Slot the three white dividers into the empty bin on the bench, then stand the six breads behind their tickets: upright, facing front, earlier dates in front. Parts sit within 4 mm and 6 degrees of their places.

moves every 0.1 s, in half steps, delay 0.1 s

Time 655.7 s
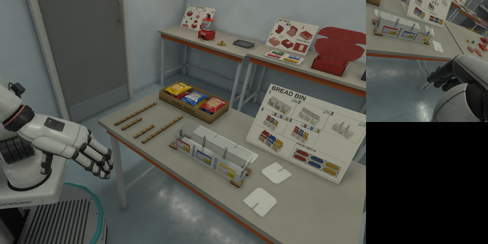C537 R431629362500600499598501518136t521485675i530648677m506649678r482650673l460647646e335581428

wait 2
Ri501500500m501500500r500485502l500497502
Ri503500500m502500500r501441491l502469509
Ri503500500m503500500r502417458l509424494
Rr503431425l510415454
Rr502470435l506447436
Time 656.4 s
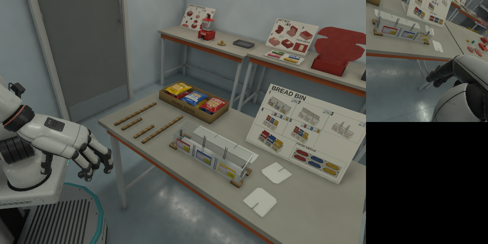C537 R431629362500600499598501518136t521485675i533648677m508649678r484572645l466586649e335581428

Rr501494467l501487452
Rr501500492l500501479
Rr501500497
R500498500l501500497
R500490500l501501498e500492500
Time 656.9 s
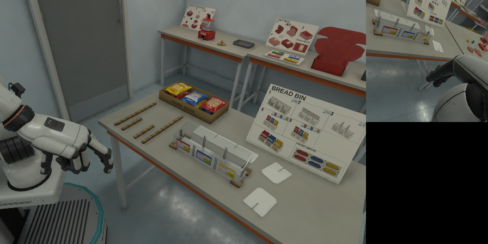C537 R431629362500600499598501518136t521484675i533648677m509649678r486557594l469555587e335582428

R500482500e500480500
R500472500e500472500
R500464500e500464500
R500458502e500460500
R500452502e500458500
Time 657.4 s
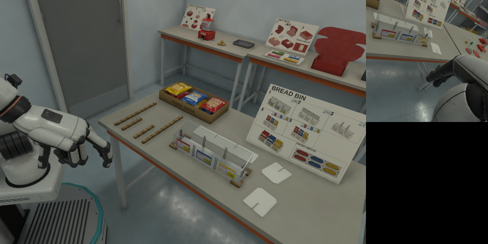C537 R431622362500600499598501518136t521484675i533648677m509649678r486557594l470556585e335576428

R500446500e500458498
R500450500e500458500
R500458500e500458500
R500460500i501500500e500458500
R500458500e500458500
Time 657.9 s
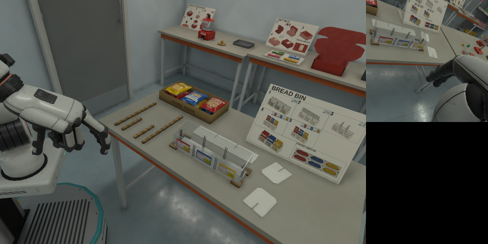C537 R431609362500600499598501518136t521484675i533648677m509649678r486557594l470556585e335564428

R498456502e500458500
R498458502e500458502
R500458500e500458500
R500456500e500458500
R500458500e500458500
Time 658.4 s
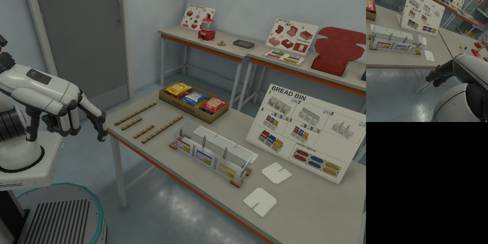C537 R431598362500600499598501518136t521484675i534648677m509649678r486557594l470556585e335553428

R500458500e500460500
R500460500e500460500
R500462502e500460500
R500460502e500460500
R500460500e500460500
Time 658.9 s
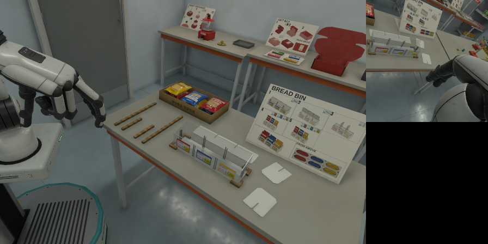C537 R431587362499600499598501518136t521484675i534648677m509649678r486557594l470556585e335542428

R500458500e500458500
R500460500e500458500
R500456500e500458500
R500456500e500458500
R500458500e500458500
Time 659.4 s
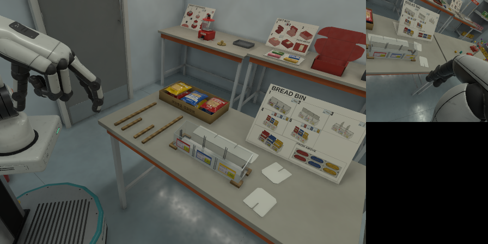C537 R431575362500600499598501518136t521484675i534648677m509649678r486557594l470556585e335530428

R500458502e500458500
R498460502e500460500
R498460500e500460500
R500464500e500460500
R500472500e498460502
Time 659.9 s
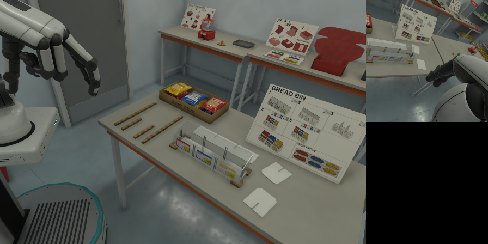C537 R431564362500600499598501518136t521484675i534648677m509649678r486557594l470556585e335519428

R500480500e498470502
R500490500
hold
hold
hold
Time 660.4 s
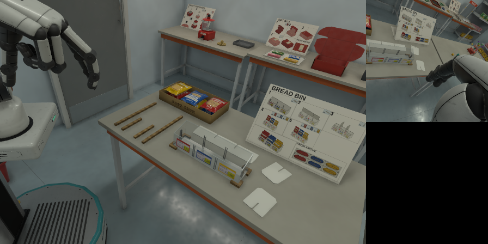C537 R431561362500600499598501518136t521484675i534648677m509649678r486557594l470556585e335513428

hold
B500499501
B503496507
B508491517
B513485529
B518479541
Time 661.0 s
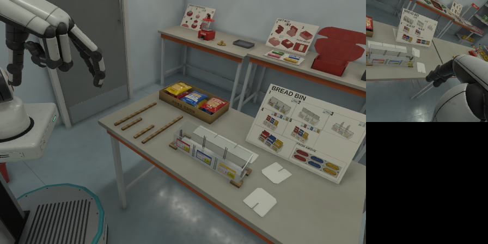C537 R435561363500600499598500521136t521484675i534648677m509649678r486557594l470556585e336513427

B523473551
B527469559
B530466566
B533463572
B535461576
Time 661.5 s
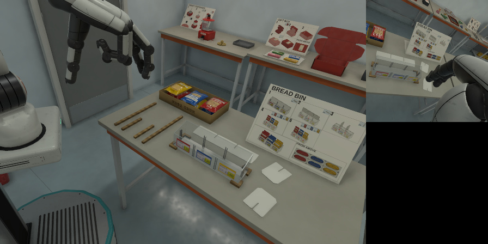C537 R462561375500600499591500542136t521484675i534648677m509649678r486557594l470556585e350513417

B536461578
B536461578
B535462575
B533463572
B529466566
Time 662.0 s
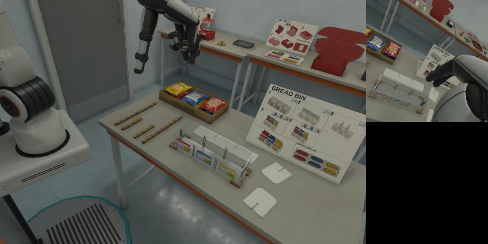C537 R492561400500600499575501566136t521484675i534648677m509649678r486557594l470556585e373513408

B526470559
B523474550
B518479540
B513485529
B507491517
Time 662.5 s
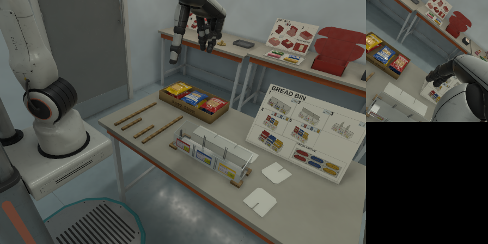C537 R508561421500600499561501579136t521484675i534648677m509649678r486557594l470556585e391513406

hold
hold
R496498500
hold
hold
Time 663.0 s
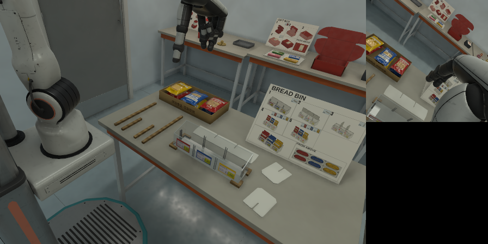C537 R509561423500600499559501580136t521484675i534648677m509649678r486557594l470556585e393513406

R515514508t500504501i500493501m500496500
R532530518t500509501i500488501m500491500
R551552528t500511501i500486500m500488500
R565564533t500513500i500489500m500488500
R573572536t500512500i500488500m500488500
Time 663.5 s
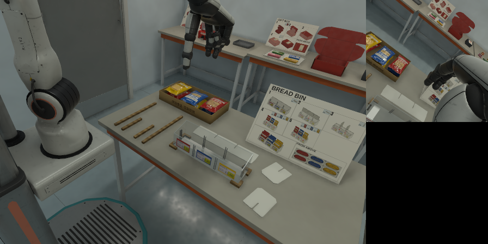C537 R517569427499600499559501580120t522495677i534633678m509638678r486557594l470556585e398513405

R571574536t500512500i500487500m500488500
R564576537502502496500t500513500i500489500m500488500
R561578535t500505500i500495500m500490500
R559582534500502496500t500504500i500498500m500495500
R557584534t500502500i500498500m500499500l500500499
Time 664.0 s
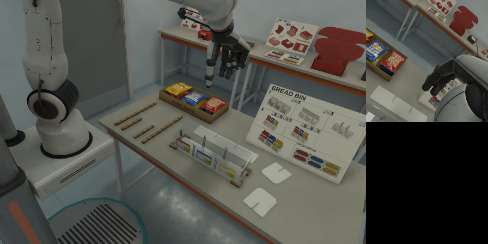C537 R536590437499600499560502580087t522511677i534619678m509620678r486557594l470556585e417514405

R551586534t500514500i499493500m500495499r500500497l500500497
R549590531t500502500i499500500m500498500r499500500l500500499
R545592531t500499500i500502500m500499500l500500501
R543592531502502496500r500500502
R539594530
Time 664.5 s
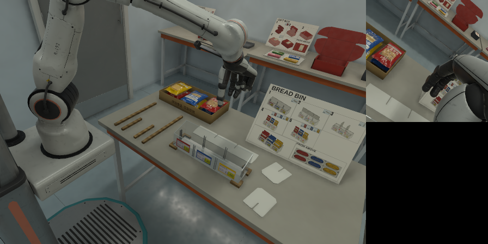C537 R549614446498600499560502580080t521516677i533617678m509617678r486557593l469556584e435519407

R535594528
R531598527
R527598527
R518600524500502496500
R506602521
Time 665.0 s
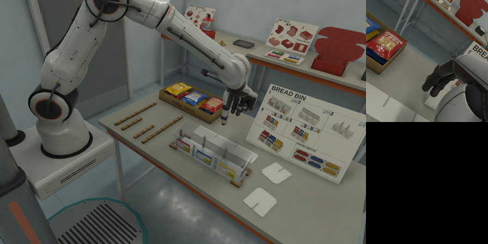C537 R559641454499600499561501580082t521515677i534618678m509618678r486557594l469556585e452527411

R496598516
R491592513
R491568509
R493540505
R494516501
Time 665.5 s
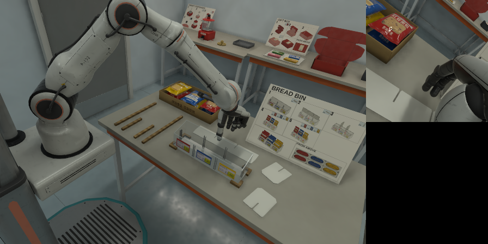C537 R558664458499600499561501579082t521515677i534618678m509618678r486557594l469556585e463536414

hold
R498498500
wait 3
R496496500
hold
hold
